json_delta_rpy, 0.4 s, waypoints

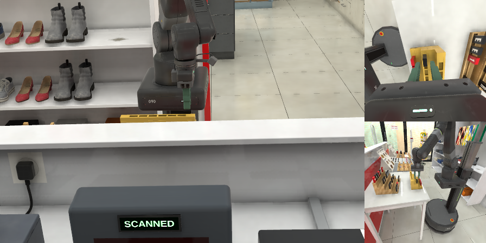R 438 91 125, 0 0 -100, 100 2 0, 26. Base. Camera 2020 252 751, -91 -10 -40, -9 99 -5

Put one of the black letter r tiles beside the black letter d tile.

{"arm": {"position": {"x": 23.5, "y": 0.1, "z": 89.5}, "rotation": {"roll": 0.0, "pitch": 0.0, "yaw": -0.5}}}
